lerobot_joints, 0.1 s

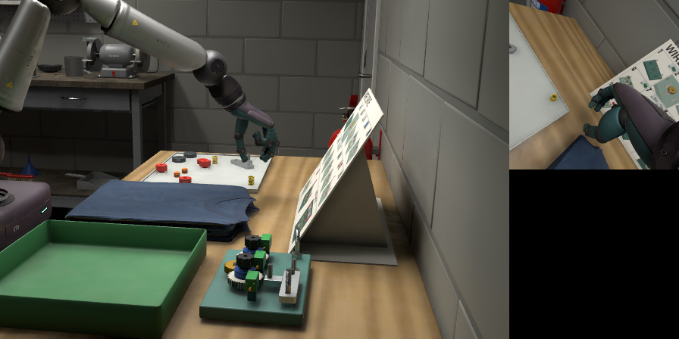R joints -20 30 13 87 -16 27 14, 577 304 103, 0 0 -100, 89 46 0, 33, tips 15 23 124, 24 70 126, 6 70 125, -10 41 66, -21 39 59. Torso joints 565. Base. Camera 733 -1094 412, -11 97 -24, 99 11 2
{"j1.pos": -20.3, "j2.pos": 29.5, "j3.pos": 12.6, "j4.pos": 87.3, "j5.pos": -16.3, "j6.pos": 27.4, "j7.pos": 14.2, "grip.pos": 34, "thumb_x.pos": 15.3, "thumb_y.pos": 22.7, "thumb_z.pos": 124.4, "index_x.pos": 23.6, "index_y.pos": 70.4, "index_z.pos": 125.5, "middle_x.pos": 6.3, "middle_y.pos": 70.5, "middle_z.pos": 125.4, "ring_x.pos": -9.8, "ring_y.pos": 40.5, "ring_z.pos": 65.9, "little_x.pos": -21.4, "little_y.pos": 39.1, "little_z.pos": 59.3, "t1.pos": 565.4, "forward.pos": 0.0, "left.pos": 0.0, "turn_left.pos": 0.0}

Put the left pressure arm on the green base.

{"j1.pos": -29.6, "j2.pos": 35.2, "j3.pos": 12.1, "j4.pos": 80.1, "j5.pos": -21.7, "j6.pos": 29.8, "j7.pos": 21.6, "grip.pos": 34, "thumb_x.pos": 15.4, "thumb_y.pos": 22.5, "thumb_z.pos": 124.5, "index_x.pos": 23.6, "index_y.pos": 70.3, "index_z.pos": 125.5, "middle_x.pos": 6.4, "middle_y.pos": 70.3, "middle_z.pos": 125.3, "ring_x.pos": -9.8, "ring_y.pos": 40.5, "ring_z.pos": 66.0, "little_x.pos": -20.9, "little_y.pos": 39.0, "little_z.pos": 58.6, "t1.pos": 565.9, "forward.pos": 0.0, "left.pos": 0.1, "turn_left.pos": 0.0}
